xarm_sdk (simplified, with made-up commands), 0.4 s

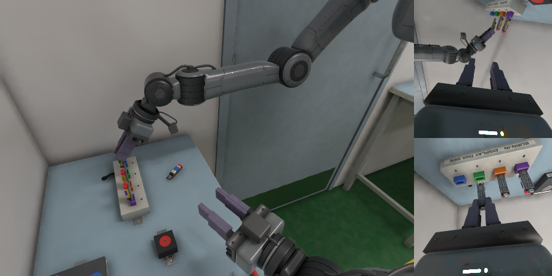R 757 -299 118, 59 -3 -81, 5 100 0, 16. L 627 -11 174, 32 -95 0, 94 32 -12, 36. Base. Camera 767 232 547, -36 -71 -61, -90 44 2
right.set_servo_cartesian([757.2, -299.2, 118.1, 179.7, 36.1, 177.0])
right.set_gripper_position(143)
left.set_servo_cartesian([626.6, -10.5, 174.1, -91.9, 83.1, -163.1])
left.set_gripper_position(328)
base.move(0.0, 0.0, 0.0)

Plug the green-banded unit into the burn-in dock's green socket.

right.set_servo_cartesian([757.6, -298.1, 110.7, 179.7, 35.6, 176.5])
right.set_gripper_position(0)
left.set_servo_cartesian([626.6, -10.6, 174.2, -91.6, 83.2, -162.8])
base.move(0.0, -0.2, 0.0)
